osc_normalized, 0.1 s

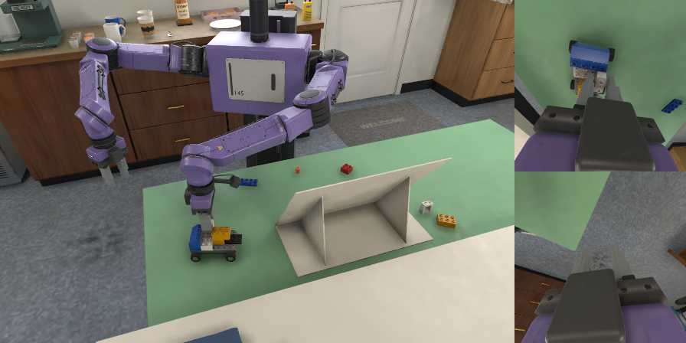R 514 -341 153, 0 0 -100, 93 -37 0, 41. L 577 -43 88, 1 0 -100, -98 -20 -1, 25. Base. Camera 1196 266 787, -76 -20 -62, -22 97 -3

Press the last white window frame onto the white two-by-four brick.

[0.000, 0.000, 0.000, 0.000, 0.000, 0.000, 0.14, -0.002, 0.004, 0.038, 0.000, 0.000, 0.000, 0.36, 0.000, 0.000, 0.000]
